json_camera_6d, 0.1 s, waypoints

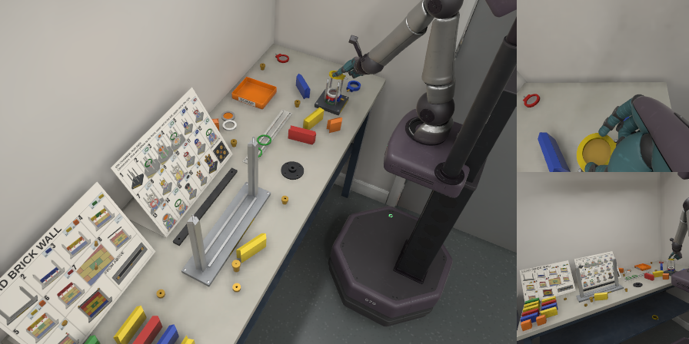R 316 -394 1782, -64 24 73, 56 -50 66, 24, tips 15 19 125, 16 71 125, 7 45 62, -10 43 56, -22 42 51. Base. Camera 1258, 0 -65 -76
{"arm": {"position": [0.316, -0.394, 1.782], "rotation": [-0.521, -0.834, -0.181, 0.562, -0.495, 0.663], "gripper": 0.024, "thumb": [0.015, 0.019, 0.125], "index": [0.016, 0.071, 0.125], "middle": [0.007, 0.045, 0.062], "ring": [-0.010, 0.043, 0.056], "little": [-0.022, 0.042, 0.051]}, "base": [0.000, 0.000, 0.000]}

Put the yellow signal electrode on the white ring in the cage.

{"arm": {"position": [0.316, -0.378, 1.800], "rotation": [-0.522, -0.833, -0.180, 0.562, -0.496, 0.662], "gripper": 0.009, "thumb": [0.016, 0.032, 0.122], "index": [0.017, 0.059, 0.122], "middle": [0.007, 0.045, 0.063], "ring": [-0.010, 0.043, 0.055], "little": [-0.021, 0.041, 0.051]}, "base": [0.000, -0.001, 0.000]}
